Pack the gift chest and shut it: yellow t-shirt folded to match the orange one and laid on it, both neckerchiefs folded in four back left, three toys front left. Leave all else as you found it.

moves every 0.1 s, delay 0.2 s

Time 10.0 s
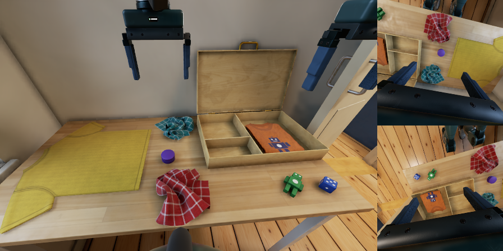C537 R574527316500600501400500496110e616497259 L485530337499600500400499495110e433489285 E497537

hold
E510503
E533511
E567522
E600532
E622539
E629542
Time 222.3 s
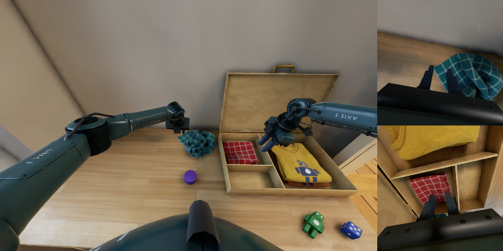C542 R580619346478597506497505400025e620540278 L490637386503593538600500492031e439566312 E504542

L501512501
L501513501
L501512501
L501509501
L500507501
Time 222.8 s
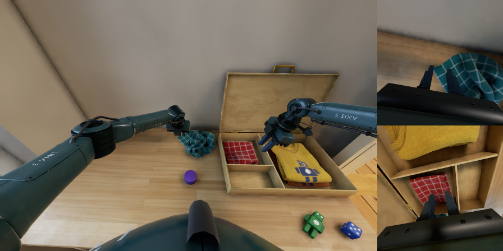C542 R580619346478597506497505400025e620540278 L490642386503593537600500492031e442568311 E504542

L500506500
L500506500
L500504500
L500502500
L500501500
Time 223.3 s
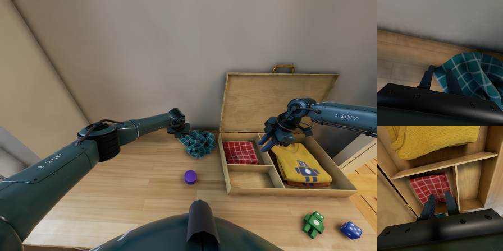C542 R580619346478597506497505400025e620540278 L490646386503593537600500492031e445570310 E504542

L500501500500500500497
hold
hold
hold
hold
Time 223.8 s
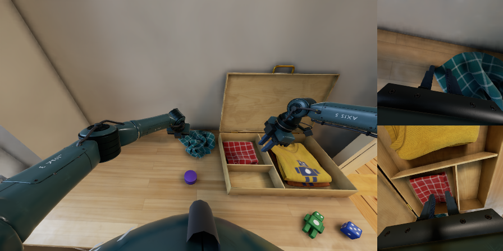C542 R580619346478597506497505400025e620540278 L490646386503593537600500492028e445571310 E504542

hold
L500502500500500500497
L501502500
L502502500500500500497
L502502500
L502502500500500500496
L503502500
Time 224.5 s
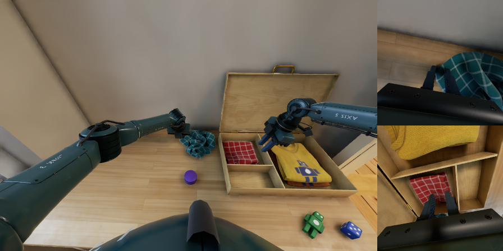C542 R580619346478597506497505400025e620540278 L491646386503593538600500492022e445571310 E504542

L503502500500500500496
L503502499
L502502499499500500496
L502502500
L503502500500500500495
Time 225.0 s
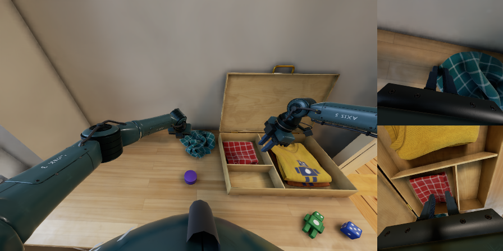C542 R580619346478597506497505400025e620540278 L492646386503593538600500492011e446571310 E504542

L503502499500500500495
L503502499
hold
hold
hold
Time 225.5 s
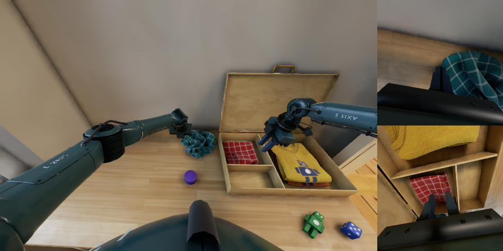C542 R580618346478597506497505400025e620540278 L493646386503593537600500492002e448571310 E504542

hold
L501497499
L500492498
L499483498
L500477497
L500474497
L500475497
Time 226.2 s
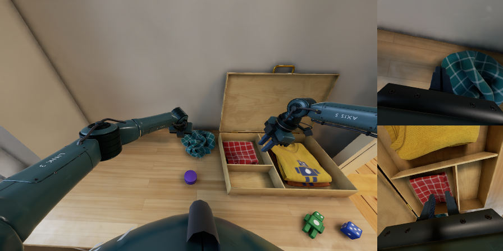C542 R580619346478597506497505400025e620540278 L493643385503593537600500492002e445569311 E504542

L500480498
L500486499
L500494499
hold
hold
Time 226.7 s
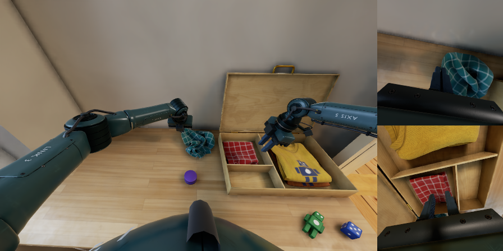C542 R580618346478597506497505400025e620540278 L493631384503593538600500492002e439564312 E504542

L500500500
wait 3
R499499500503494500500 L500497500
R499498499505487501500 L500494499
R498496498506484502500 L499489498
R496495497506485502500 L499486497
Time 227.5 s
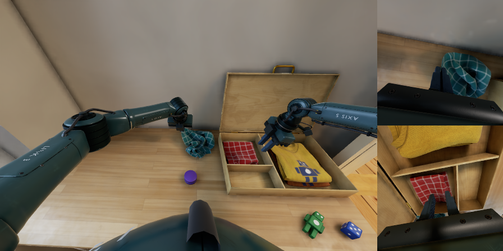C542 R580618346477597507503508400025e620540277 L493630384503593537600500492002e439563312 E504542

R494493496506485502500 L499481496
R494492496506485502500 L500477494
R493490495507484502500 L500473494
R492489494507484501503 L500473493
R491488494506485501500 L499470493
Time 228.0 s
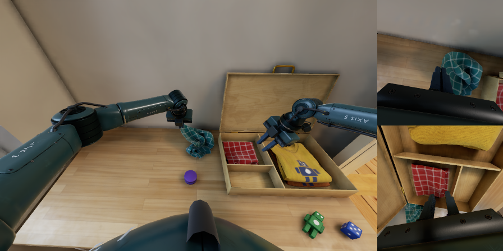C542 R577615344471595510530519407025e623541274 L493621382503593538600500492002e435559313 E504542

R490488494506485502500 L499470492
R489488493506485502500e504496493 L499469492
R488487492506485502500e504495493 L499470492
R488487492506485502500e502496496 L498471492
R487487492506485502500 L498474492
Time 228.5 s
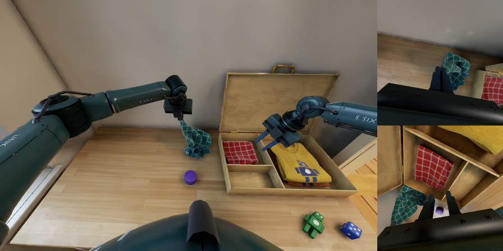C542 R572609340466593513555531422028e625540270 L492605378503593538600500492002e430552314 E504542

R487487492506484502500 L498474492
R487487492506484501500 L497473491
R486489492506485501500 L494474490499500500500
R486489492506485502500 L492473489
R486490492506485502500 L491471489
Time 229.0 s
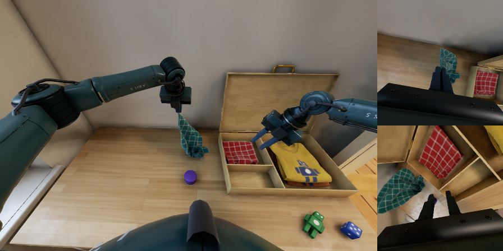C542 R565602336460591512573540445028e627538267 L491590373503593538600500492002e426545314 E504542

R486491492506485502500 L490471488
R486493493506485502500 L489472487
R486494494506484502500 L488472487
R486496494506484502500 L486472487
R487498494507485502503 L486473486
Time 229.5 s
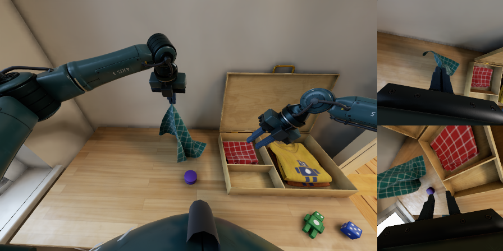C542 R558597332454588511583547472028e627538266 L485575367503593537600500492002e420538312 E504542

R486498494509486502500 L486474486e486486493
R486499495511488501500 L486475486e486485492
R484501495512488501500 L486476487
R483501495512488502500 L486479487
R481500495512488502500 L487482487
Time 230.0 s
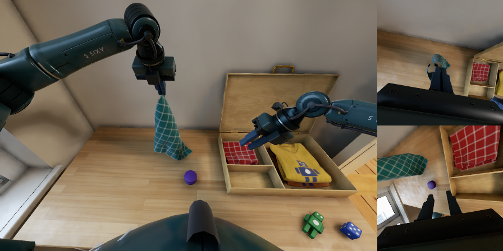C542 R550596329449585512586551502031e627539267 L478561360503593538600500492002e412531308 E504542

R480501495512488502503 L488484487
R478501495512488502500 L489486488
R478501495512488501500e498500505 L489488488
R478501495512488501500 L488489487
R477501495512488502500 L488488486
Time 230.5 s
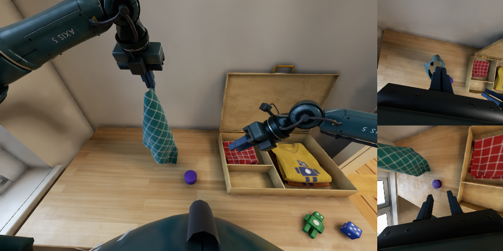C542 R539597327443580518581550532034e627542267 L471552353503593538600500492002e406528304 E504542

R477502495512489502500 L487488486
R478501495512489502500 L487489486
R478501496512488502500 L487490486e486493488
R478501496513488502503 L487490485e486489486
R479502496513488501500 L487490486e487491487
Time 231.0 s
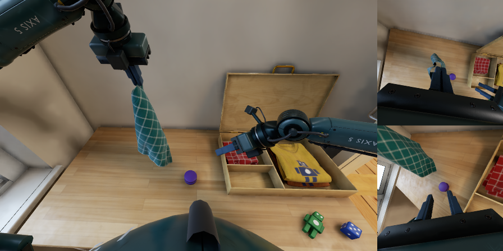C542 R528597324437574523570541559034e624543271 L465546346503593538600500492002e400526300 E504542

R481501496512488501500 L488491486
R482502497512488502500 L488492487
R483502497512488502500 L489493488
R485501497512488502500 L490494489
R487500498512488502503 L491494491e492495490
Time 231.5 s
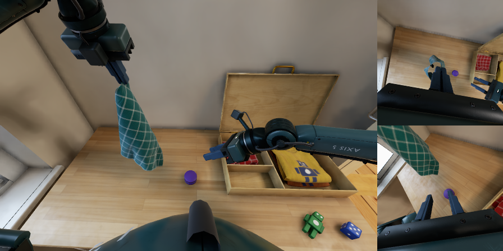C542 R517599322430567524553527581037e621546275 L458542338503593538600500492002e393523294 E504542

R489500499512489501500 L493495492
R491501499512489501500e497501504 L495496493
R494501499512488502500 L496498495
R496500499511489502500 L497498498
R499500500507493501500 L499499499
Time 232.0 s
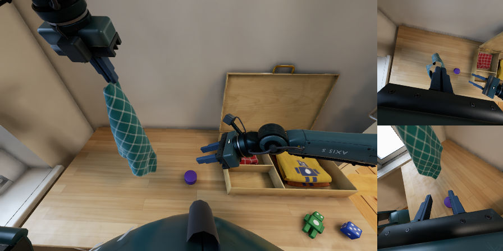C542 R511599321423560522533508594040e619549278 L454539334503593538600500492002e390521289 E504542

hold
R500500500
hold
hold
hold
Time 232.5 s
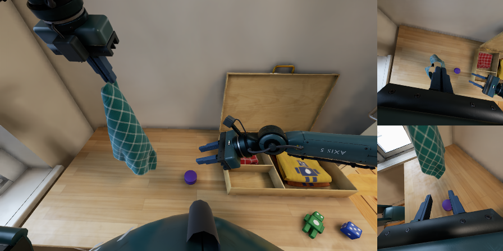C542 R510599321421557520525500597040e619550277 L453539333502593538600501492002e389521289 E504542

hold
hold
hold
hold
hold
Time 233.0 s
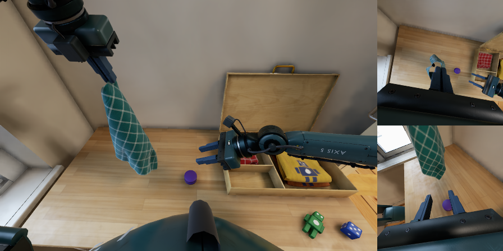C542 R510599321421557520525500597040e619550277 L453539333502593537600501492002e389521289 E504542

hold
hold
hold
hold
hold
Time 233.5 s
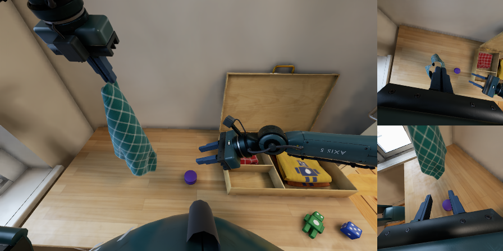C542 R510599321421557520525500597040e619550277 L453539333502593537600501492002e389521289 E504542

hold
hold
hold
hold
hold
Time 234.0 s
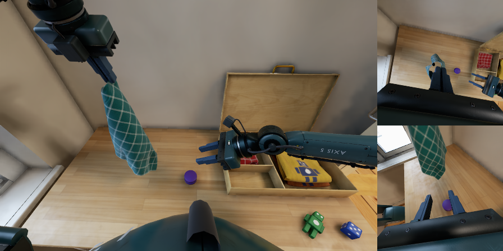C542 R510599321421557520525500597040e619550277 L453539333502593537600501492002e389521289 E504542

hold
hold
hold
hold
hold
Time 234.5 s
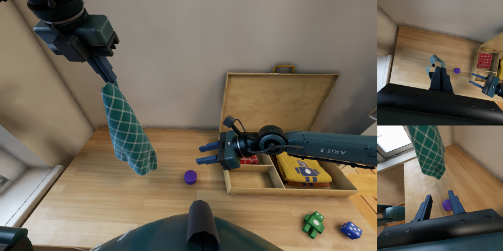C542 R510599321421557520525500597040e619550277 L453539333502593537600501492002e389521289 E504542

hold
hold
hold
hold
hold
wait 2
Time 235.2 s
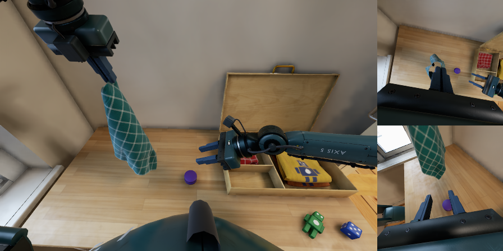C542 R510599321421557520525500597040e619550277 L453539333502593537600501492002e389521289 E504542

hold
hold
hold
hold
hold
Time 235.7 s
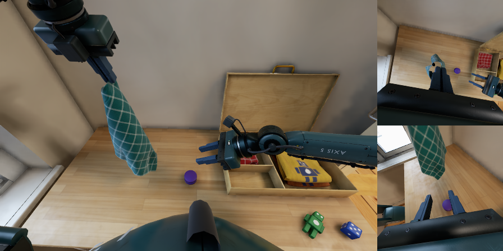C542 R510599321421557520525500597040e619550277 L453539333502593537600501492002e389521289 E504542

L500500500499493497500
L500500501497486495500e501494499
L499500501496483495500e501490497
L499500501497483495500
L499500502497483494500
L499500502497483494500
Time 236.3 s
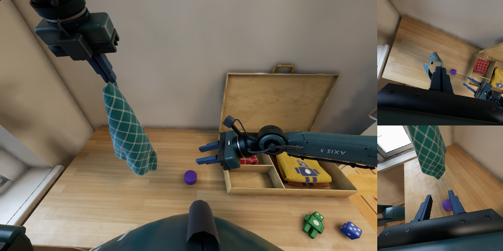C542 R510599321421557520525500597040e619550277 L453539334501594534599494512002e389519288 E504542

L498500502497483495500
L498500503497483495500
L498500504497483495500
L498501504497483495500
L498501503497483494500
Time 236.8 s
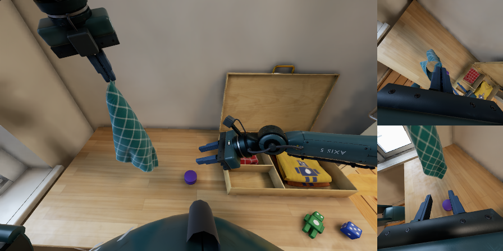C542 R510599321421557520525500597040e619550277 L452539335501596530590486542002e390518289 E504542

L498501503497484494500
L498501504497484495500e500497499
L498501504497483495500
L498500504497483495500
L498500504497483494500
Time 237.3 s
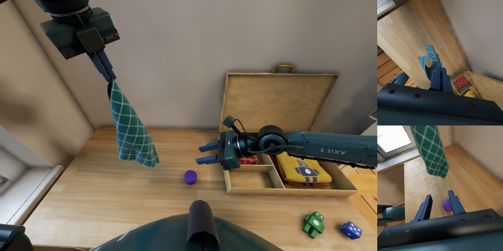C542 R510599321421557520525500597040e619550277 L451539337502597525571481568002e391518289 E504542

L498500504497483494500
L498501504497483495500
L498501503496483495500
L498501503496483494500
L498500503497483494500
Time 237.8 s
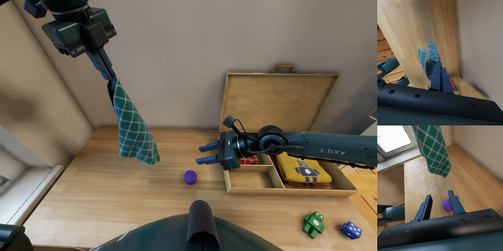C542 R510599321421557520525500597040e619550277 L450540339505598520544480587002e391518290 E504542

L498500503497483495500
L498500503497483495500
L499501503497484495500
L499500502497483495500
L499500502497483494500
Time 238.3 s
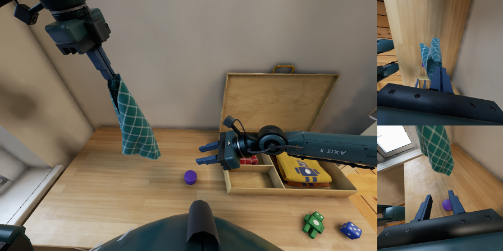C542 R510599321421557520525500597040e619550277 L449540341509598517513482598002e391518290 E504542

L499500501497483494500
L499500501497484495500
L500500500498490497500
L500500500
hold
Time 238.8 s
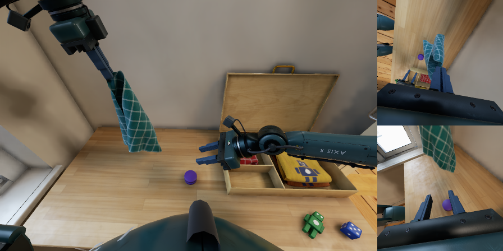C542 R510599321421557520525500597040e619550277 L449540341514598515482488598002e390519289 E504542

hold
hold
hold
hold
hold
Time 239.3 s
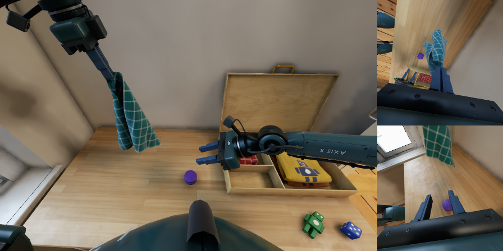C542 R510599321421557520525500597040e619550277 L449540341514598515481488597002e390519289 E504542

hold
hold
hold
hold
hold
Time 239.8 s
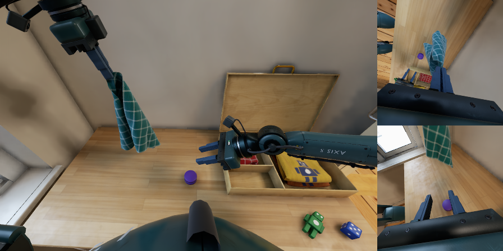C542 R510599321421557520525500597040e619550277 L449540341514598515481488598002e390519289 E504542

hold
hold
hold
hold
hold
